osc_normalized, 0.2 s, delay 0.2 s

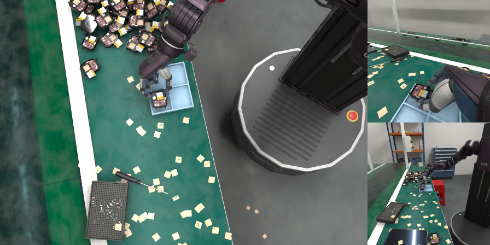R 387 -398 34, 40 42 -81, 71 -70 -1, 21, tips 12 15 104, 12 61 105, 5 38 53, -8 36 47, -18 35 43. Camera 570 -198 895, -18 -12 -98, -55 84 0

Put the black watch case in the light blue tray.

[-0.004, 0.000, -0.016, -0.033, 0.058, -0.011, 0.85, 0.000, -0.018, 0.006, 0.003, 0.017, 0.001, 0.000, 0.000, 0.000, 0.000, 0.000, 0.000, 0.000, 0.000, 0.000]
